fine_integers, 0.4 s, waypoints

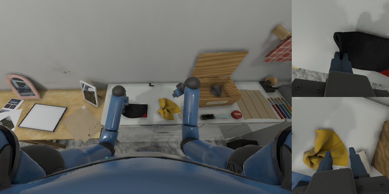R 544 -223 163, 33 9 -94, 49 -87 9, 40. L 484 173 81, 8 8 -99, 2 -100 -8, 5. Base. Head 0 58. Camera 99 0 832, 53 0 -85, 0 -100 0
54439,-22303,16330,-29845,-8080,-5494,3974,48392,17332,8142,-30611,-254,-1257,500,0,0,0,17,10112

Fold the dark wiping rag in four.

54432,-22309,16321,-29843,-8080,-5497,3974,48402,14331,9895,-29406,-291,-1846,558,0,-6,3,21,10111
